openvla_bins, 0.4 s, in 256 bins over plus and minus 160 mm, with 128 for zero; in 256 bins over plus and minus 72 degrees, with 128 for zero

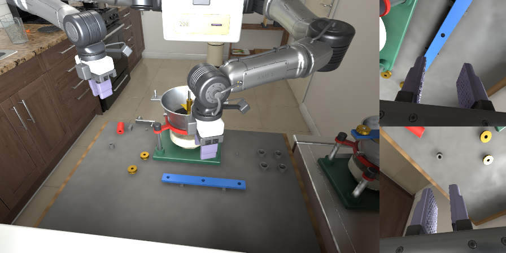R -254 -103 661, 0 79 61, 82 34 -45, 20. L 39 51 577, 0 79 61, 23 59 -77, 44. Base. Camera 549, 0 -79 -61

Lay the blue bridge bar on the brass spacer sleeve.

128 128 128 128 128 128 54 128 181 168 128 150 145 119 128 128 128
